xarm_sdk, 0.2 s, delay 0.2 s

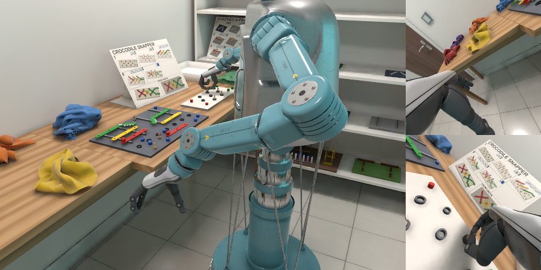R 287 -654 28, 11 -2 -99, 99 -12 11, 0, tips 18 36 105, 19 53 107, 6 44 67. L 348 400 28, 0 0 -100, -100 0 0, 96, tips 15 12 123, 21 -106 124, 4 -106 125. Base. Camera 185 1133 569, 6 -91 -41, -100 -7 0
right.set_servo_cartesian([287.3, -653.8, 27.6, 173.8, 0.5, 82.9])
right.set_gripper_position(0)
right.move_thumb(17.8, 35.6, 105.5)
right.move_index(19.5, 52.6, 107.5)
right.move_middle(6.2, 44.5, 66.5)
left.set_servo_cartesian([348.0, 400.0, 27.6, 180.0, 0.0, -90.0])
left.set_gripper_position(850)
left.move_thumb(15.2, 12.0, 123.1)
left.move_index(21.2, -105.6, 124.2)
left.move_middle(4.1, -106.2, 125.3)
base.move(0.0, 0.0, 0.0)

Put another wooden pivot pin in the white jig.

right.set_servo_cartesian([287.0, -654.0, 17.5, 173.8, 0.7, 82.9])
right.set_gripper_position(5)
right.move_thumb(18.2, 36.7, 104.7)
right.move_index(19.7, 51.2, 106.6)
